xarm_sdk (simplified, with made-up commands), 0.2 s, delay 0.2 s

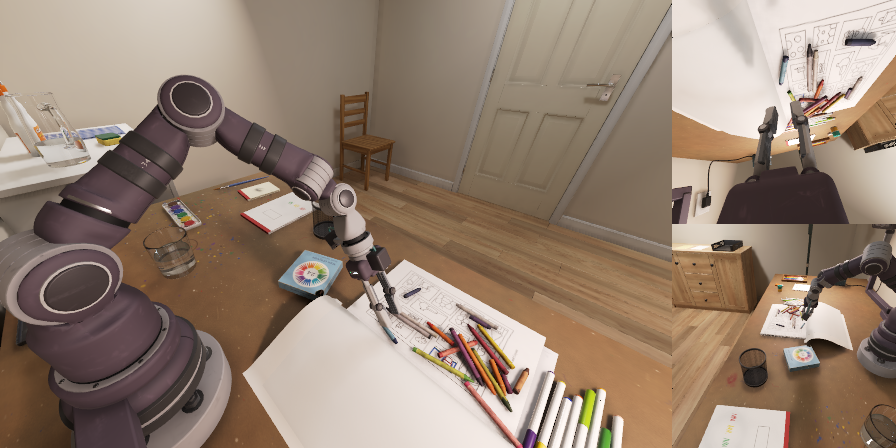R 292 -159 833, 10 -50 -86, 99 8 7, 18. Camera 62 -277 1156, 58 59 -55, 71 -70 0
arm.set_servo_cartesian([292.0, -159.3, 833.3, 175.6, 30.3, 92.4])
arm.set_gripper_position(163)

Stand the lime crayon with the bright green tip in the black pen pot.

arm.set_servo_cartesian([301.7, -202.2, 820.1, 179.6, 34.8, 101.5])
